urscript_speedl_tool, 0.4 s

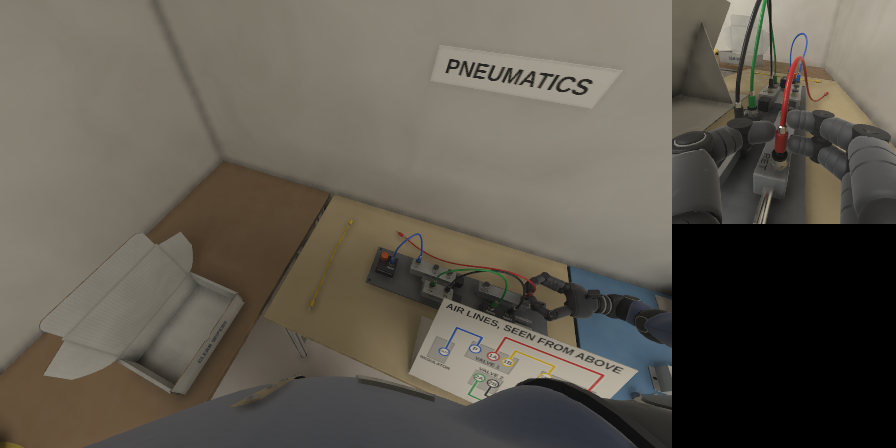R 629 828 340, -96 14 25, 25 -5 97, 10, tips 0 -20 159, 15 11 160, -15 15 160. Base. Camera 923, -1 80 60, 100 1 0

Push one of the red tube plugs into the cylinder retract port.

speedl(in_tool([0.000, 0.000, 0.000, 0.00, 0.00, 0.00]), a=5)
rq_move(243)
set_thumb([0.000, 0.000, 0.000])
set_index([0.000, -0.014, -0.001])
set_middle([0.000, 0.000, 0.000])
set_base([0.000, 0.000, 0.000])
